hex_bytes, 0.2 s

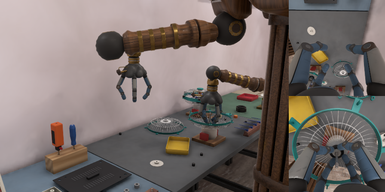R 387 527 1559, -1 100 0, 94 1 33, 32, tips 0 -25 175, 27 -11 176, 11 26 176, -26 11 176. L -53 357 1452, 0 100 0, -100 0 -5, 87, tips 0 54 179, 53 0 179, 0 -53 179, -53 0 179. Base. Camera 653, 0 24 97, 100 0 0

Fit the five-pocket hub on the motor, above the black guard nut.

80B7FC7EB800800800B6380076C82E8C17FA83E80E8BF83B7337FF83D6EE6368477ED7F084B8D2800800800800800800800800800800800800800800800
